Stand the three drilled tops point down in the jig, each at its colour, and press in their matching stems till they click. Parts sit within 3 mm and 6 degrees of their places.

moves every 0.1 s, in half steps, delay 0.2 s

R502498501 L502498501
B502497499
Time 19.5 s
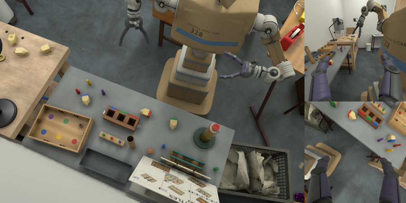C569 R483760432498590457403489480126t500426646i500574647e471701517 L600759398404507526526501596126t500575646i500426647e696791408

B507489496
B513478493
B520468490
B526458487
B530451484
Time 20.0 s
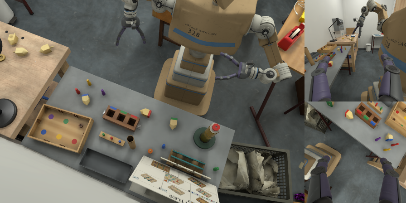C569 R474760431497590457402488482126t500426646i500574647e463701516 L590759396404507528528501596126t500575646i500426647e685791403

B533445482
R499498504 B535443481
B535444482
B534445482
B530451484
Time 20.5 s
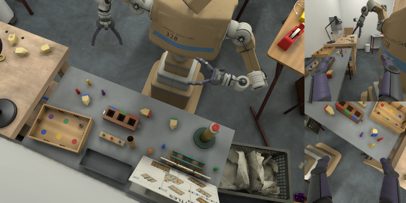C569 R440760431495590457401489488126t500426646i500574647e435701516 L554759388406507534534501594126t500575646i500426647e650791390

B525458486
B519468490
B513478493
B507490497
hold
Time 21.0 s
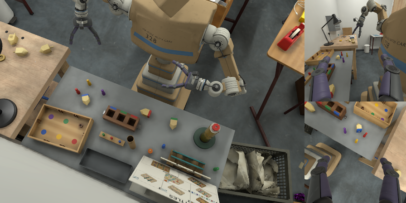C569 R416761432493590457401489492126t500426646i500574647e415701517 L527759384408507538538501592126t500575646i500426647e624791382

hold
hold
hold
hold
hold
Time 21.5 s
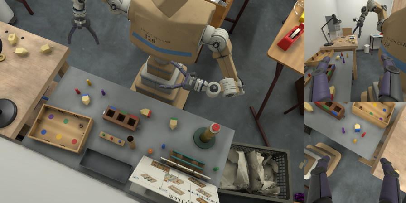C569 R416760431493590457401489492126t500426646i500574647e414701517 L527759383408507538538501592126t500575646i500426647e623791381

hold
L498510489497500490500t500489500i500511500
L492528474493500480500t500488500i500512500e508458466
L483550452487500470500t500489500i500511500e511434451
L476572435485498464500t500492499i500510499e504424444
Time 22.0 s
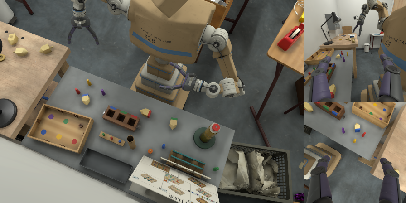C569 R416760431493590457401489492126t500426646i500574647e414701517 L526761381409514538538500592115t500566647i500435647e624788378

L474584428484498461500t500493500i500511500e490426443
L474586428484496461500t500494500i500511500e475432447
L471586431483496462500t500494500i500512500e464440451
L468590432485496464500t500494500i500512500e453442453
L468594436485498464500t500493500i500512500e437458458
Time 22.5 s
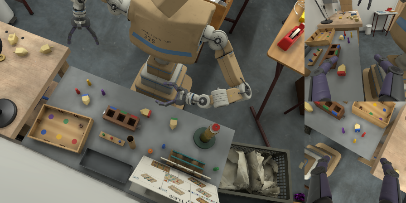C569 R416760431493590457401488492126t500426646i500574647e414701517 L519783363418546534538500593089t500555646i500450647e620770365

L467592443485498466500t500492500i500512500e431468466
L467584461486498472500t500492500i500505500e439476475
L472570474488496479500t500492500i500505500
L483546490494496488500t500492500i500503500
L490522500t500491500
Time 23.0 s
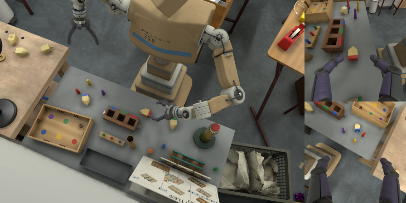C569 R416761431493590457401489492126t500426646i500574647e414701517 L512807350433569527537500593065t500544646i500463647e606763357

L496508502498500499500t500493499i500513498
Lt500496500i500501500
Lt500491498i500513497
Lt500499501i500495501
Lt500501500
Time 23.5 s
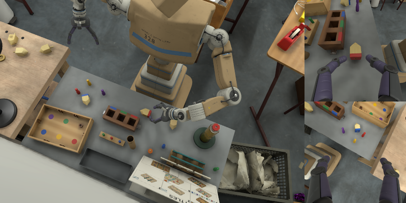C569 R416760431493590457401489492126t500426646i500574647e414701517 L510810349434571526537500593047t500534646i500470646e603764357

Lt500504501
L502496504
L502494504
hold
hold
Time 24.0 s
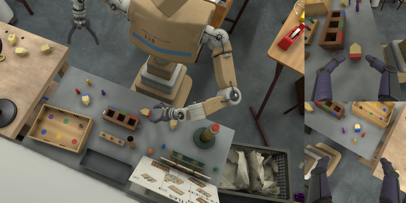C569 R416760431493590457401489492126t500426646i500574647e414701517 L510810350434571526537500593052t500534646i500466647e604764357

hold
L492518507
L482540511500498500500
L478548513
L480542510
L487530508
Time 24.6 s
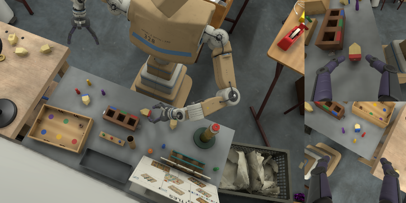C569 R416760431493590457401489492126t500426646i500574647e414701517 L507815351434571526536500593052t500535646i500466647e601768357

L492518507
L498508503
hold
hold
hold
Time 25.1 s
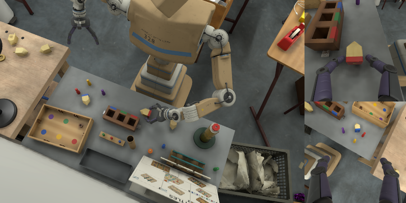C569 R416760431493590457401489492126t500426646i500574647e414701517 L505822352434571525536500593052t500535646i500466647e599770358

Lt500489500i500511500
Lt500492499i500512498
Lt500496500i500504500
Lt500497500i500503500
Lt500485496i500519494
Lt500473489i500537483
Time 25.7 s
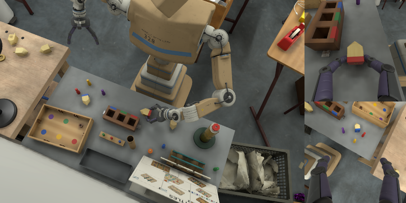C569 R416760431493590457401489492126t500426646i500574647e414701517 L505822352434571525536500593038t500528646i500474647e599770358

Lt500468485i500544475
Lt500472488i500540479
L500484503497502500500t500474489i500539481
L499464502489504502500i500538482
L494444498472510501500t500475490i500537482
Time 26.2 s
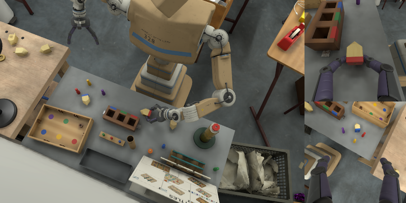C569 R416760431493590457401489492126t500426646i500574647e414701517 L504821352434571525536500593031t500524645i500476646e599770358

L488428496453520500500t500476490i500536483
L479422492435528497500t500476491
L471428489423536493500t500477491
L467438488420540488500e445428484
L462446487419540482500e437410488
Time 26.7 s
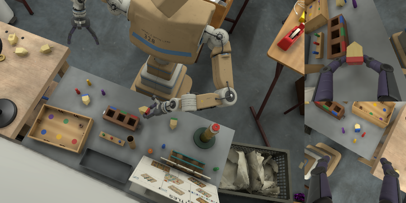C569 R416760431493590457401489492126t500426646i500574647e414701517 L500805350438579504553539575031t500524645i500476646e595759354

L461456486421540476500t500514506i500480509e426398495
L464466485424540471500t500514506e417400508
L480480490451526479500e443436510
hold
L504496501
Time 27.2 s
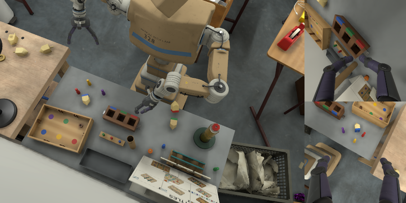C569 R415761432493590457401489492126t500426646i500574647e414701517 L491795345450581470580556519024t500521646i500481646e578736354

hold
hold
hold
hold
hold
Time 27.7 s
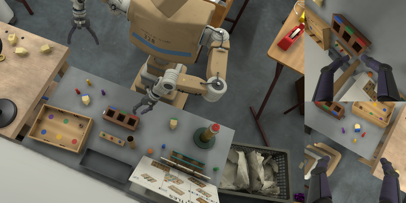C569 R416761431493590457401489492126t500426646i500574647e414701517 L491795345450581470581556519028t500523646i500478647e577736354

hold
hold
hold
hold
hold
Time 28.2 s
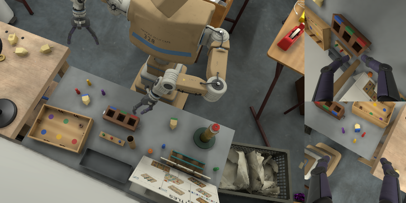C569 R416761431493590457401489492126t500426646i500574647e414701517 L491795345450581470581556519028t500523646i500478647e577736354

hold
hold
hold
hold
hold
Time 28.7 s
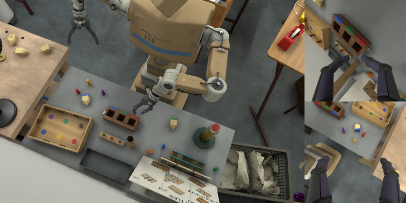C569 R416761431493590457401489492126t500426646i500574647e414701517 L491795345450581470581556519028t500523646i500478647e577736354

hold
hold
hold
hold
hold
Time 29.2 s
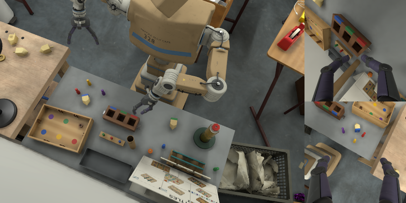C569 R416761431493590457401489492126t500426646i500574647e414701517 L491795345450581470581556519028t500523646i500478647e577736354

L519482514506498502500t500508500i500492500e517476500
L542470531512494504500t500520500i500480500e536464499
L575470540521488505500t500522500i500478500e571460498
L601478542527484507500e601476498
L619490541531484505500e618496503
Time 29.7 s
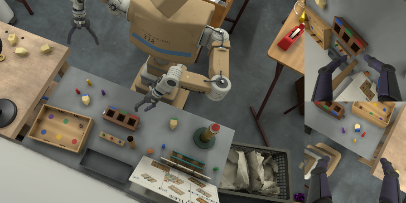C569 R415760431493590457401489492126t500426646i500574647e414701517 L498791350449582474578557526059t500539647i500463647e585730354

L623496536531486505500e625510513
L622506533529486504500
L622510531529484504500i500499500
L625514530530484503500
L621516528529486501500
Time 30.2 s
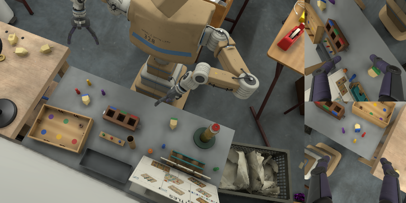C569 R416761431493590457401489492126t500426646i500574647e414701517 L529791359447584487569551550074t500546646i500455647e618733358

L624520527530486500500
L621520525528486499500
L621524525528486499500
L621528525528486499500
L621530525528486499500
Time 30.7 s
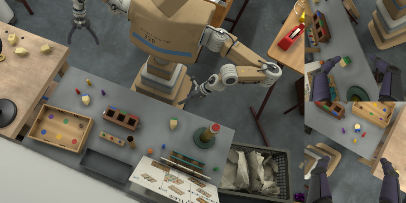C569 R416760431493590457401489492126t500426646i500574647e414701517 L562797367447585503560536571074t500546646i500455647e648740380

L619532521527486497500
L619538521528486496500
L616542521529486494500
L613548522529486494500
L607554520528486493500
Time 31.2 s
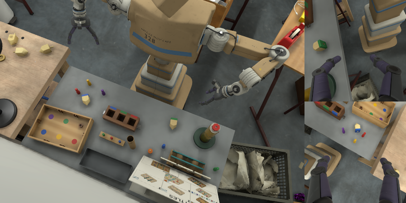C569 R416760431493590457401489492126t500426646i500574647e414701517 L589806372447583515552518584075t500546646i500455647e660742404

L585558516522488494500
L562556511518490493500
L535542506
L515524504
hold
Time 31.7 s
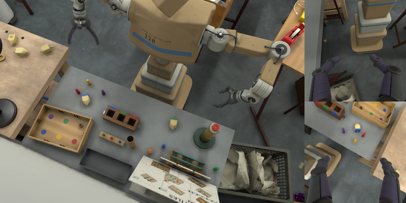C569 R416760431493590457401489492126t500426646i500574647e414701517 L609820376448581525544500590074t500546646i500455647e661741406

L500500503
hold
hold
B500500503
B500501511
B501502522
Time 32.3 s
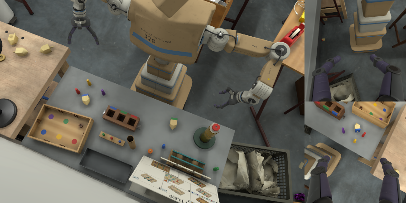C569 R416760431493590457401489492126t500426646i500574647e414701516 L609821376448582525544500590074t500546646i500455647e661741406

B501503534
B502504546
B502506557
B502506565
B502507573
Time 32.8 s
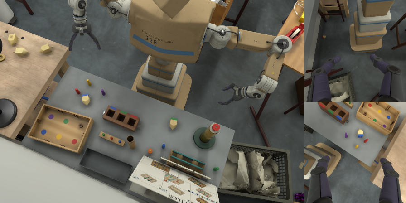C569 R421760418498590457402489481126t500426646i500574647e409701499 L619821384446582519533500594074t500546646i500455647e669741423

B502507578
B502508580
B503508583
B503507580
B502507578
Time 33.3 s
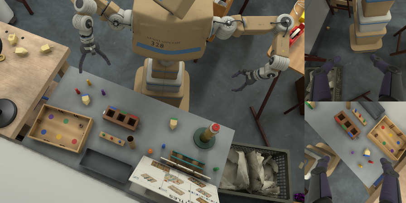C569 R439760388509590458411489456126t500426646i500574647e406701462 L639821409443582504507500600075t500546646i500455647e676741461

B502507574
B502507567
B502506560
B501505550
B501503539
